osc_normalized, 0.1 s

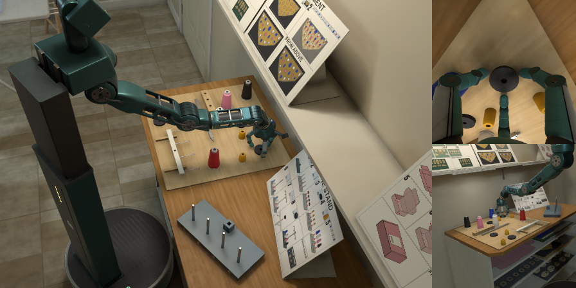R 613 -303 27, 0 1 -100, -99 14 0, 66, tips 0 -41 152, 35 20 152, -36 21 152. Base. Camera -432 -1073 1440, 48 48 -74, 74 -68 4

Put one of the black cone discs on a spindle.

[0.000, 0.001, -0.005, 0.000, 0.000, 0.000, 0.11, 0.000, 0.000, 0.000, 0.000, 0.000, 0.000, 0.000, 0.000, 0.000, 0.000, 0.000, 0.000]
